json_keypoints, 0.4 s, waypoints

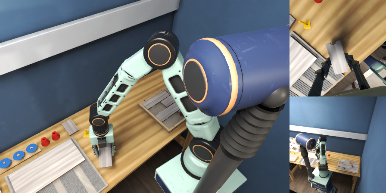R 337 273 82, 1 1 -100, -41 -91 -1, 56. Base. Camera -151 418 975, 56 -41 -72, -56 -83 4
{"arm": {"points": [335.7, 271.6, 201.9, 352.0, 307.4, 82.4, 321.0, 238.2, 81.5]}, "base": [0.0, 0.0, 0.000]}

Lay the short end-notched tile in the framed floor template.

{"arm": {"points": [339.0, 184.3, 233.2, 358.3, 211.9, 113.4, 319.0, 158.5, 113.1]}}
